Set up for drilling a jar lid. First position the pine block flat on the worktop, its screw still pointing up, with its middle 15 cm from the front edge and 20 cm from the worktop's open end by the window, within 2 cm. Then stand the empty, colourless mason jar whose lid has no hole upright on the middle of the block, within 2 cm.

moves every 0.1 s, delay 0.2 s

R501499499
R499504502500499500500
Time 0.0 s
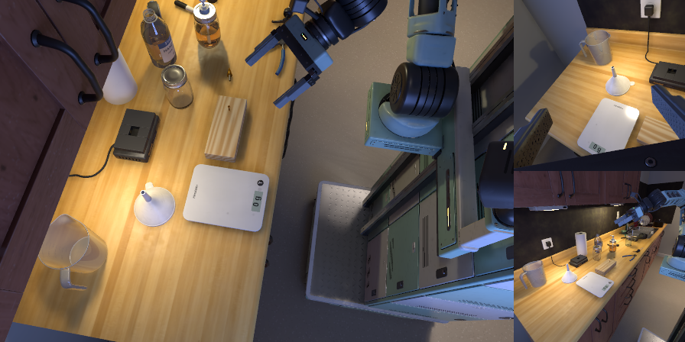C567 R502656363425550457454507588110e597630456

R495511506501497500500
R491523512502494499500
R487533518502491498500
R485542522503488497500
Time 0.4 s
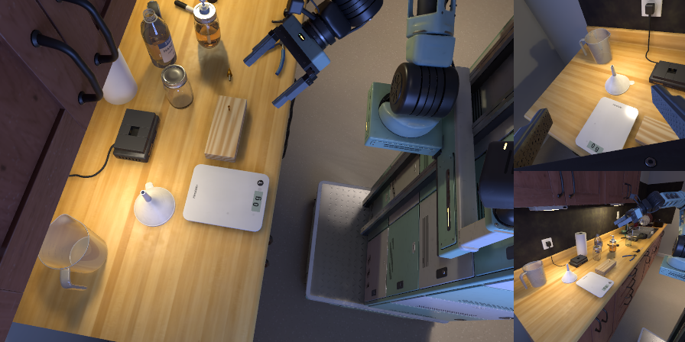C567 R501660365427551454451507587110e595634459

R484546523504485497500
R486547523505483497500
R486547522505482497500
R487545521506481497500
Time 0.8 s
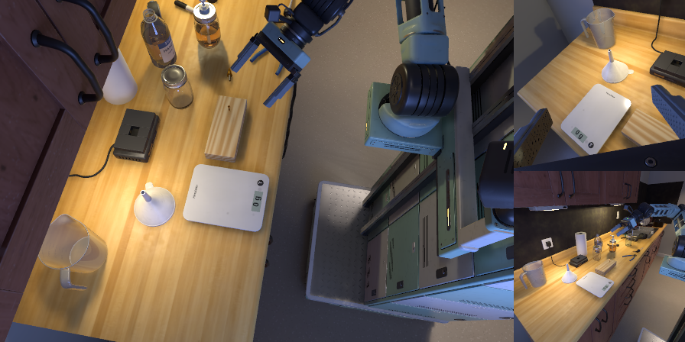C567 R495678374439556444435505576110e589656468

R488544520506481497500
R488543520507481498500
R488544520507482498500
R488545520507482498500
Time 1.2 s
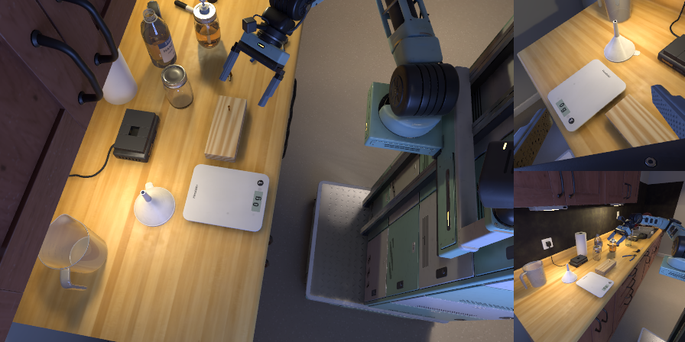C567 R490695383456562435419504558110e581678471

R488546521506481499500e481536495
R486547521506481499500e480533494
R486548521506483499500e478527492
R487546518506486500500e480521492
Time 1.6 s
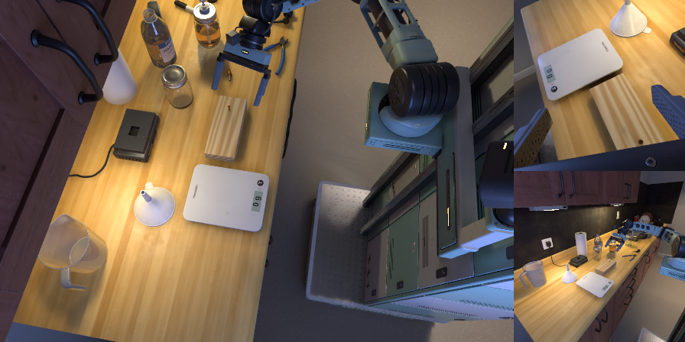C567 R484713391475567431407502536110e574692469

R489542514505488500500e484517493
R491534508504491500500e487513494
R494526502503495500500e490510495
R498515498502497500500
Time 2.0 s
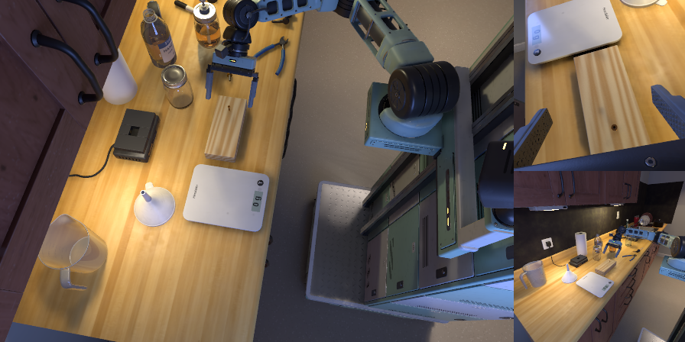C567 R480730397487572432402500519110e567699466

R500506498
hold
hold
hold
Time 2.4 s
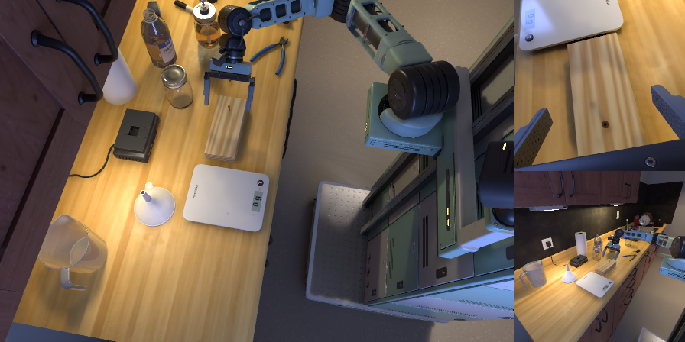C567 R479734397489573432401500517110e565701466

hold
R501498498
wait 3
R500507494
R498517490
R497526485
